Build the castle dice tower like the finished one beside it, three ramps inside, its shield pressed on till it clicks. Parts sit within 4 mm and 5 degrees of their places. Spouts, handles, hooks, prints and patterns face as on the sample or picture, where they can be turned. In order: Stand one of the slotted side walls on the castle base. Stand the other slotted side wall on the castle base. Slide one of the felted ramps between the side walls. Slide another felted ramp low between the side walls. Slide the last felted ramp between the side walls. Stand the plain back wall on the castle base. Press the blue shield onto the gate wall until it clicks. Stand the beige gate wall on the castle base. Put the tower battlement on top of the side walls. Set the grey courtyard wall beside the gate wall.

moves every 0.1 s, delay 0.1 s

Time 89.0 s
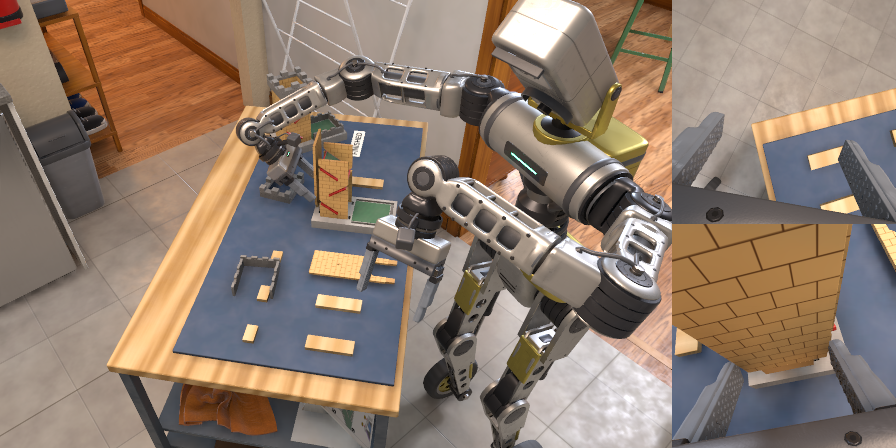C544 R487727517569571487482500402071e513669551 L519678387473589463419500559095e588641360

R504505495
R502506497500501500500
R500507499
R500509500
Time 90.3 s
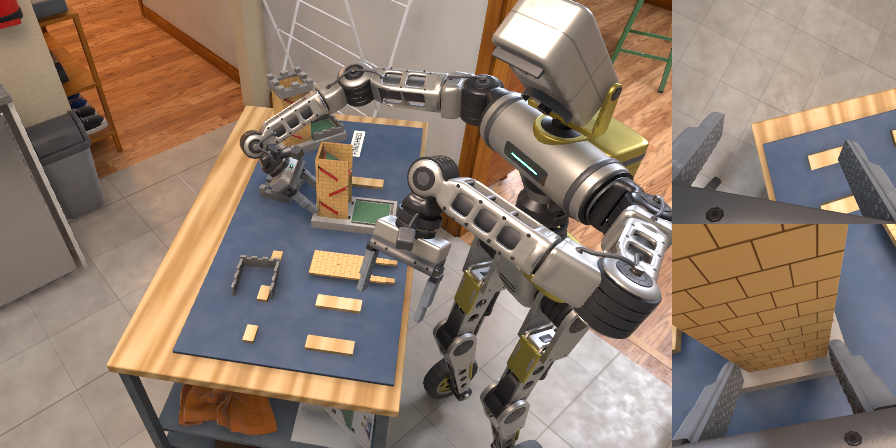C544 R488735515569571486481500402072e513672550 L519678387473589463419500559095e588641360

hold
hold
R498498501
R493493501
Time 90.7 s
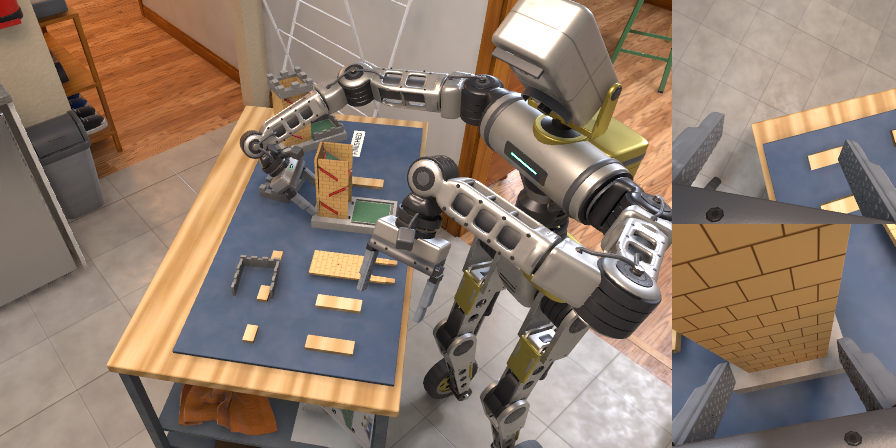C544 R488735515569571487481500402085e513672550 L519678387473589463419500559095e588641360

R489489501500501501500
R487486501502502502500
R485481501504506503500
R484476499506510504500
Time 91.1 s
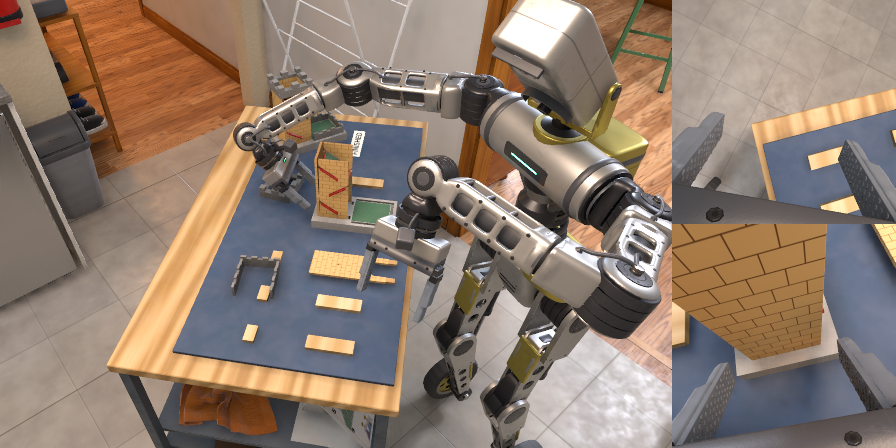C544 R483730516568572486478501402085e511671548 L519678387473589463419500559095e588641360

R484473497508512506500
R484471495509513507500
R483469493509514507500
R481469493509514507500
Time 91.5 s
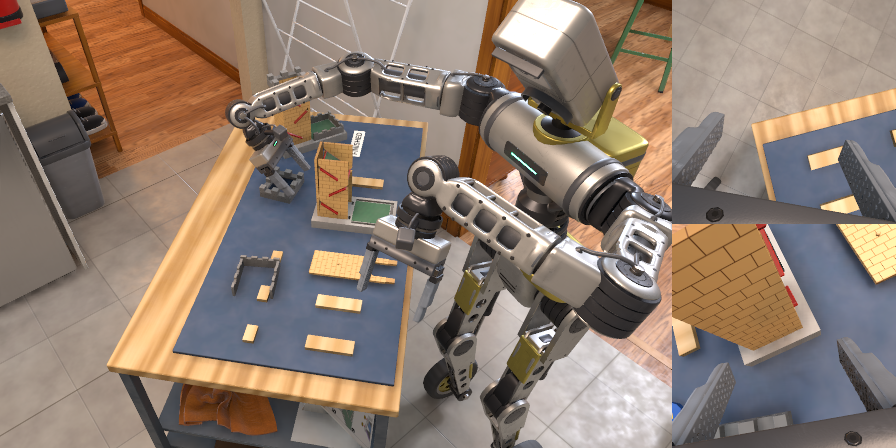C544 R476717514558580483460510409085e511665548 L519678387473589463419500559095e588641360

R481469493509513507500
R481470494509513508500e497480491
R482473495508512507500
R485478496507511506500
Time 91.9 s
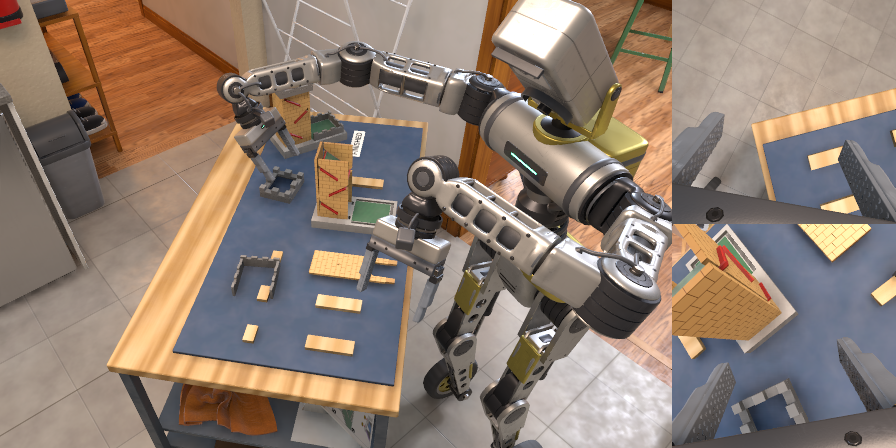C544 R467704511545588484440516421085e511657545 L519678387473589463419500559095e588641360

R489485497506508505500
R493491499504505503500
R497496500
R499499500
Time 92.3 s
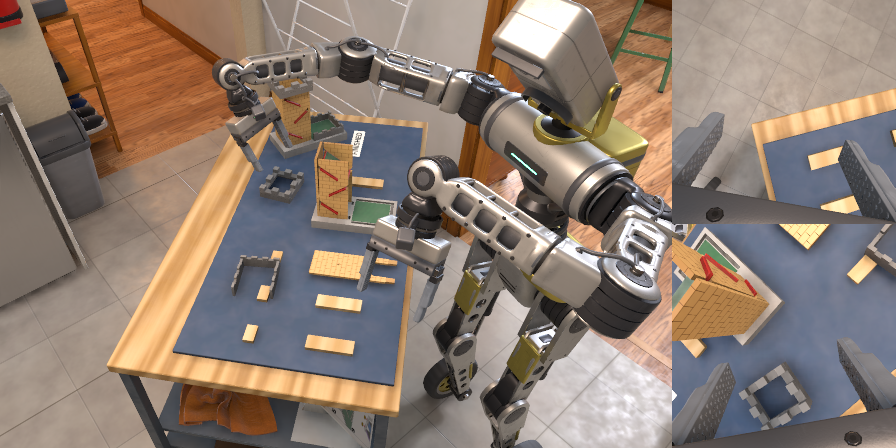C544 R463697510538592487431518430085e510652542 L519678387473589463419500559095e588641360

hold
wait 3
B500500492
B500500476
R500500501 B500500460
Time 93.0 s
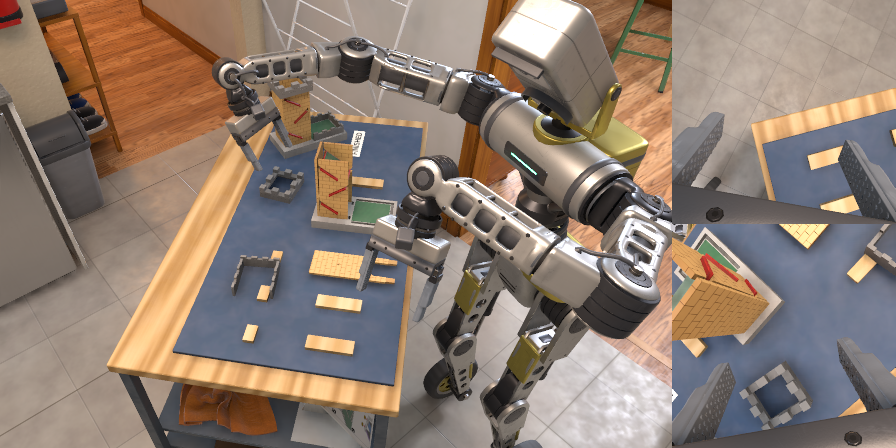C544 R463697511538592486431518430085e511652542 L519678387472589464420500560095e587641360

R500500502 L499500502 B500500447
R500500502 L499500502 B500500439
B500500434
B500500435
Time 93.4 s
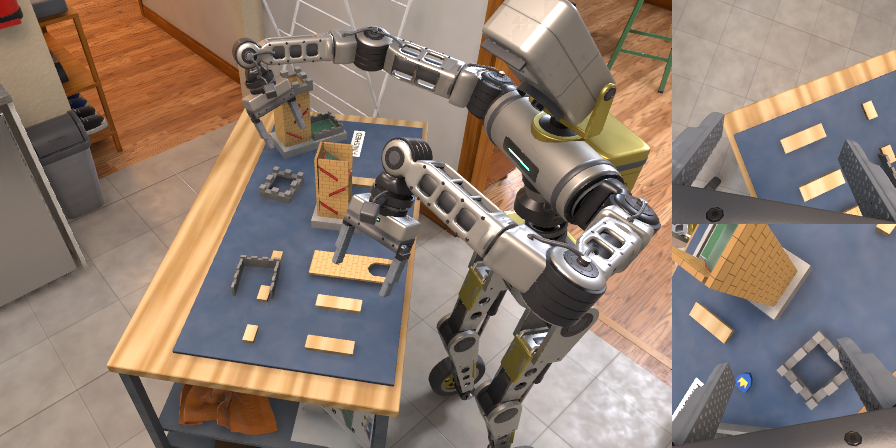C544 R471697534535592481421518441085e523652558 L507678404467589468430500571095e570641366

B500500440
B500500449
B500500462
B500500478
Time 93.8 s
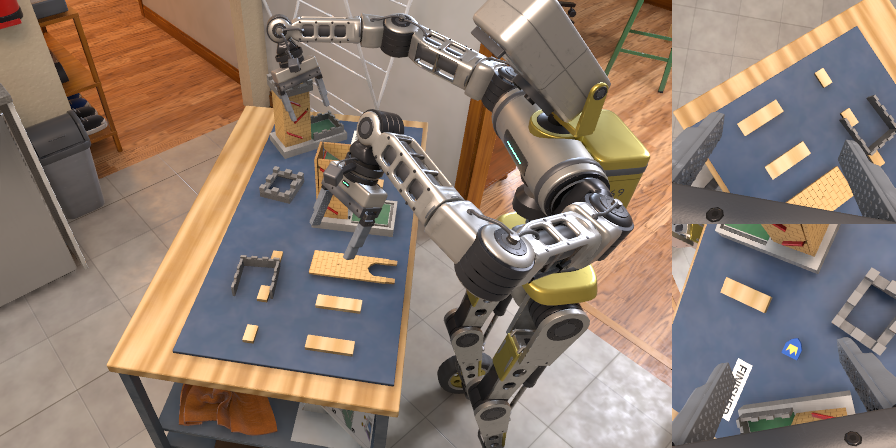C544 R486697562531592474411518458085e542652575 L495678427462589475446500584095e548641378

R500500498 L500500498
R499500498
hold
R500500500
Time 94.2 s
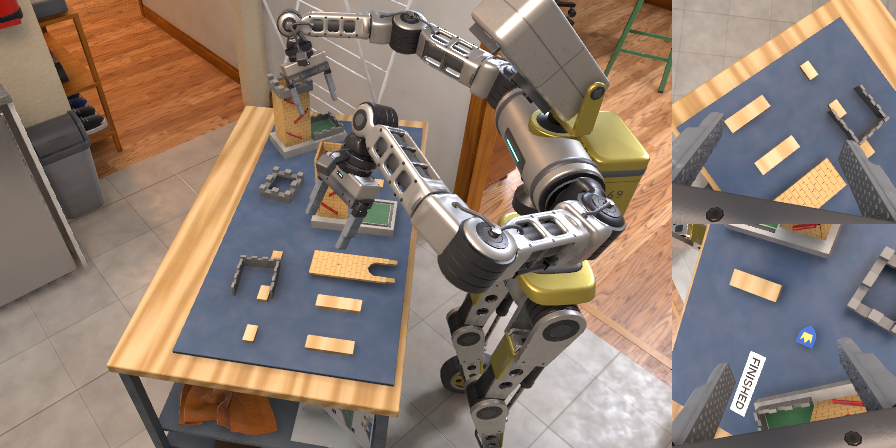C544 R488697565530592473410518460085e544652576 L494678429461589476448500585095e547641379

hold
hold
hold
R500503499500502501500
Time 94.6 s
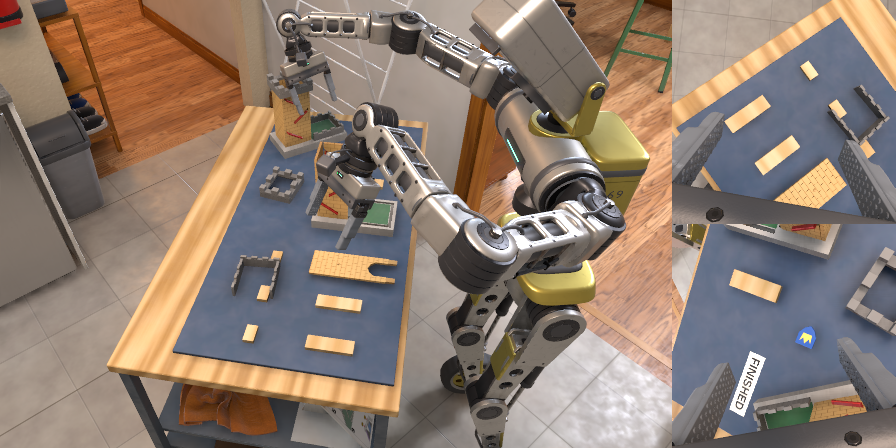C544 R488697565530592473410518460085e543652576 L494678429461589476448500585095e547641378

R501507498501504502500
R503513497502507503500
R503520496503510505500
R505527496504513507500
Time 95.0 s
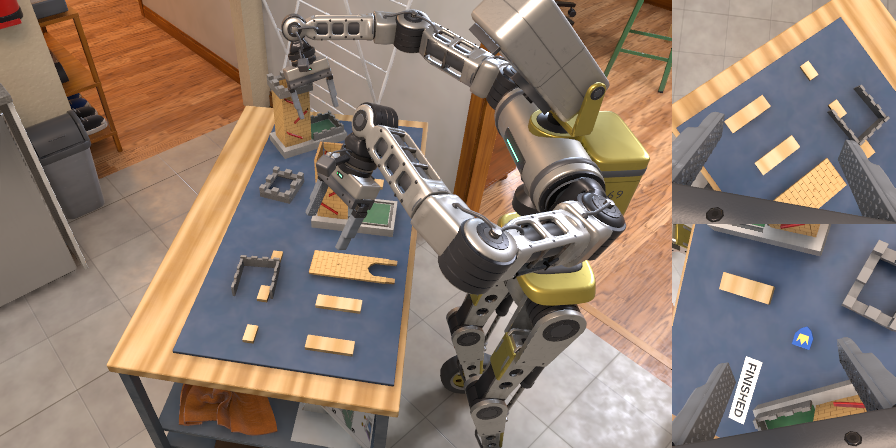C544 R489702564524593473406515468085e546653580 L494678429461589476448500585095e547641379

R506533496504515508471
R507539499503515507500
R506542502503515507500
R503540506503515506500
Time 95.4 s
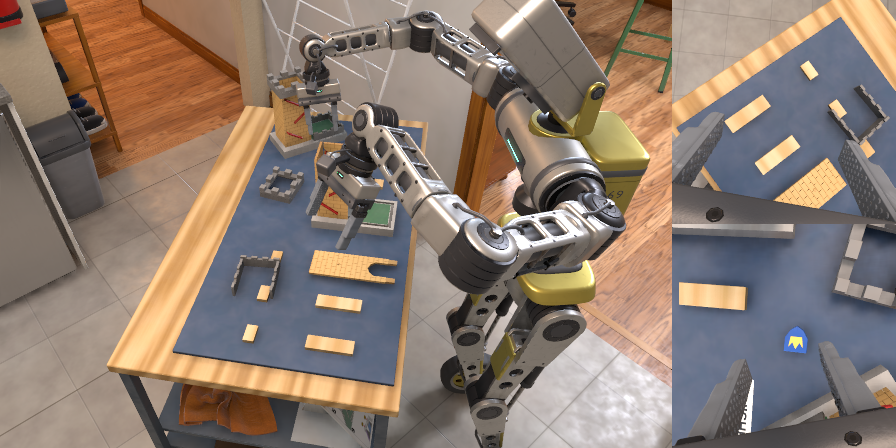C544 R492720563506597476400505494056e559659591 L494678429461589476448500585095e547641379

R499535509503514504500
R497526507502510502500
R498517503501505501500
R499508501501502501500
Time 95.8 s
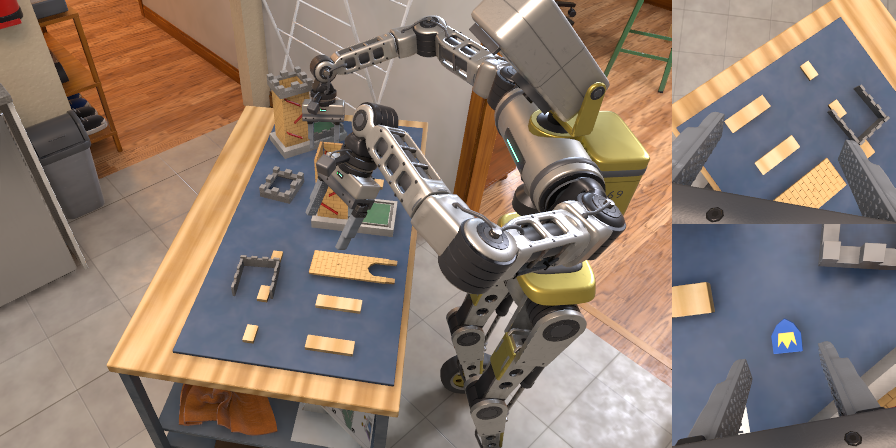C544 R491731565499598478400501509056e561662592 L494678429461589476448500585095e547641379

hold
hold
R500508499500504500500e499498499
R501517497500507500500
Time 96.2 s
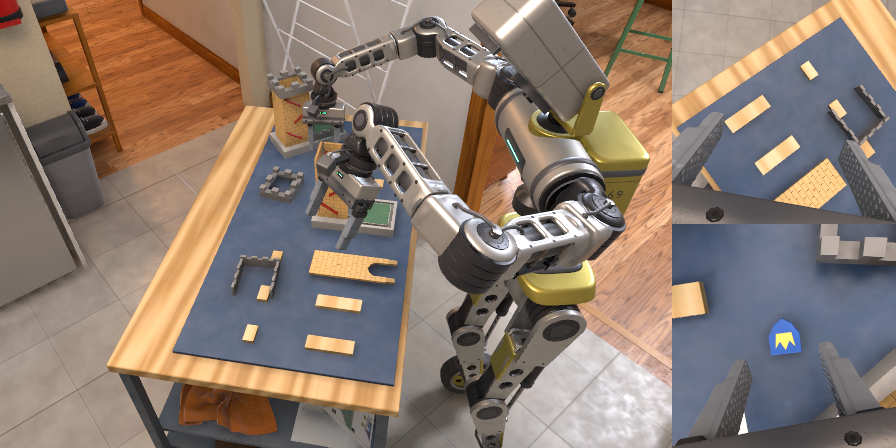C544 R491734565498598479401500512056e561663592 L494678429461589476448500585095e547641379

R500520497500505500500
R500520499500503500500
R499518499500502500500
R499515498
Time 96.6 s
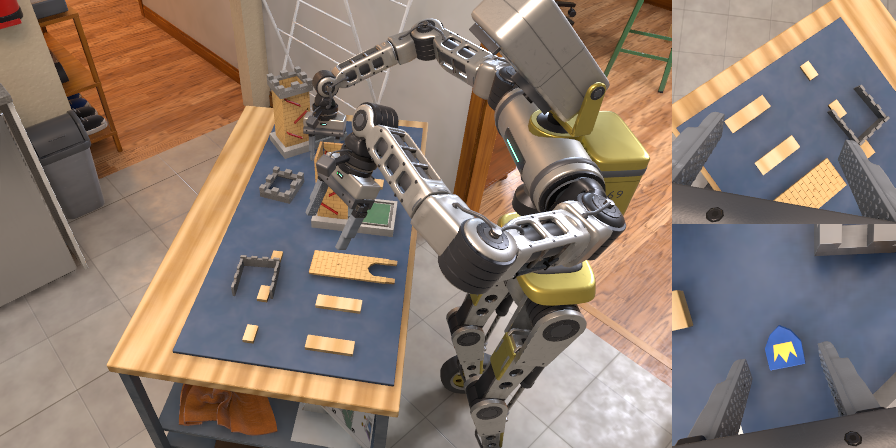C544 R491743564496598479402500518056e559665591 L494678429461589476448500585095e547641379

R500508499
hold
R500500500
R500500500500500500460
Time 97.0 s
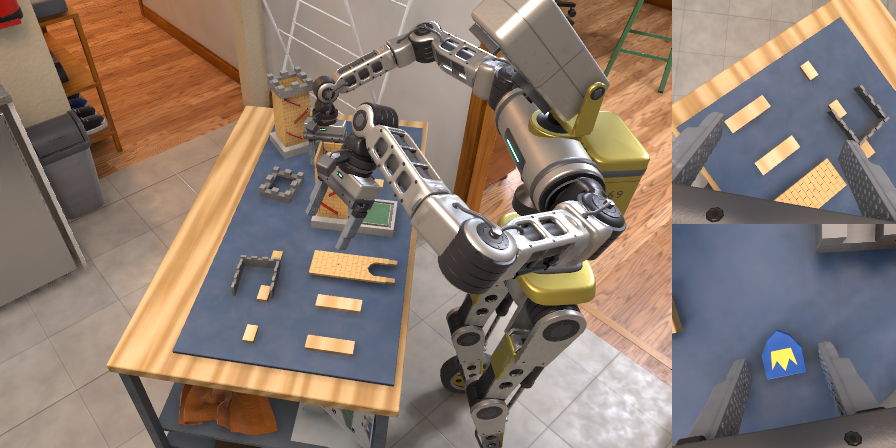C544 R491745564496598479402500518056e559666591 L494678429461589476448500585095e547641379

R500500500500500500460
R500500500500500500462
hold
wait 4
R500493499
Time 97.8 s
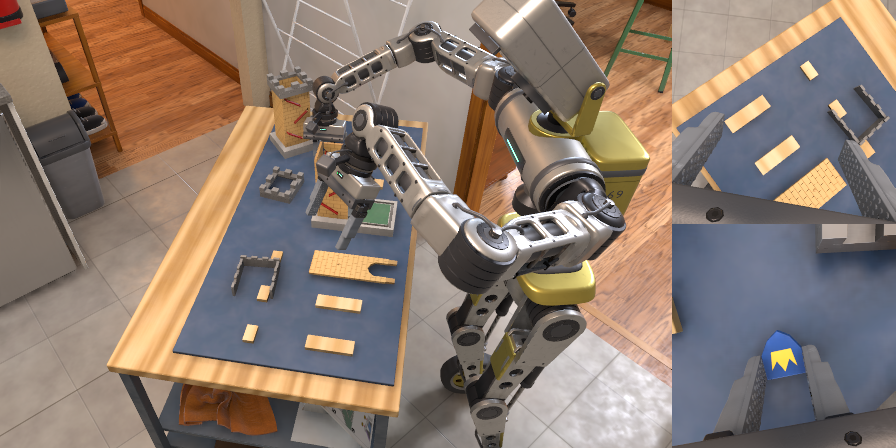C544 R491745564496598479402500518031e559666591 L494678429461589476448500585095e547641379

R498484497500499500500
R493474490498496501500
R487467481497493501500
R483462475496491501500
